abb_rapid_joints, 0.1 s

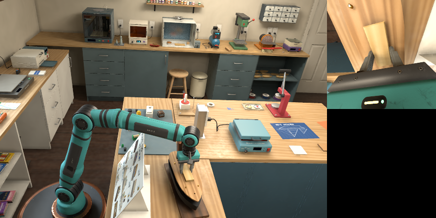R joints 15 12 82 0 86 -116, 757 -183 130, 0 0 -100, -98 -19 0, 43. Base. Camera 536 -1240 1127, 6 86 -51, 100 -4 6
MoveAbsJ [14.7,11.8,82.3,-0.1,85.7,-115.5], vmax, fine, tool0;
g_MoveTo 43.4;
Set_base [0.0,0.0,0.0];

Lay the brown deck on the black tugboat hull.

MoveAbsJ [14.7,11.9,82.4,-0.1,85.5,-115.6], vmax, fine, tool0;
g_MoveTo 33.6;
Set_base [0.1,0.2,0.0];
